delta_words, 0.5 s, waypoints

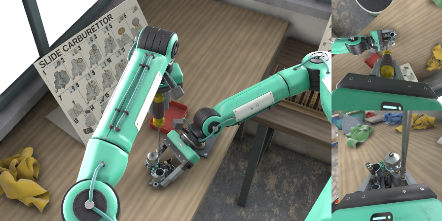R -33 1033 648, -72 47 -51, -58 1 82, 75. L -25 794 695, -2 100 4, -96 0 -30, 31. Base. Camera 1053, -1 76 65, 100 1 0

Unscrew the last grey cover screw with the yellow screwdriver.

R right 0 tipaway 1 close 10 L right 3 down 2 away 1 cw 16 close 31 B500501500
